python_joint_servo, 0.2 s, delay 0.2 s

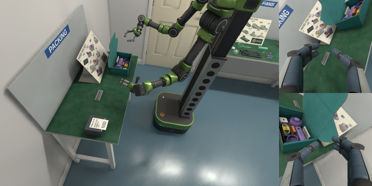R joints 18 17 79 50 -100 -22, 662 -196 203, 71 62 -32, 65 -42 63, 34, tips 0 -26 146, 12 25 146, -12 25 147. L joints 40 14 84 43 -109 -43, 574 379 192, 77 -56 -31, -56 -35 -75, 34, tips 0 26 145, 12 -25 147, -12 -25 147. Torso joints 722. Base. Camera 409 1180 1083, 3 -63 -78, -99 -14 8
right.servo_j([0.306, 0.303, 1.378, 0.869, -1.747, -0.378])
right.gripper.move(0.034)
right.move_thumb(0.000, -0.026, 0.146)
right.move_index(0.012, 0.025, 0.146)
right.move_middle(-0.012, 0.025, 0.147)
left.servo_j([0.695, 0.245, 1.458, 0.752, -1.908, -0.746])
left.gripper.move(0.034)
left.move_thumb(0.000, 0.026, 0.145)
left.move_index(0.012, -0.025, 0.147)
left.move_middle(-0.012, -0.025, 0.147)
torso.move(0.722)
base.move(0.000, 0.000, 0.000)

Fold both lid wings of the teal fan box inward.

right.servo_j([0.302, 0.297, 1.392, 0.868, -1.749, -0.371])
right.move_thumb(0.000, -0.026, 0.145)
left.servo_j([0.702, 0.246, 1.455, 0.754, -1.911, -0.752])
left.move_thumb(0.000, 0.026, 0.146)
base.move(-0.002, 0.001, -0.001)
